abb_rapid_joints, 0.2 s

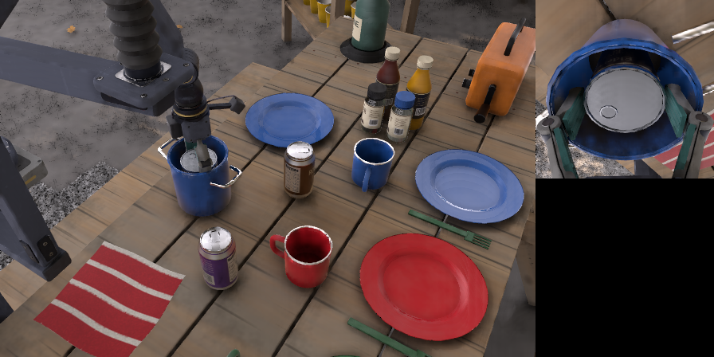R joints 22 43 -13 116 23 23 -21, 423 -202 856, 0 0 -100, -54 -84 0, 78. Camera -117 -723 1531, 60 39 -70, 53 -85 -2
MoveAbsJ [22.0,43.0,-13.3,116.2,23.3,23.4,-20.6], vmax, fine, tool0;
g_MoveTo 78.0;

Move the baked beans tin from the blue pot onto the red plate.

MoveAbsJ [21.9,42.9,-13.3,116.2,23.3,23.5,-20.5], vmax, fine, tool0;
g_MoveTo 38.0;
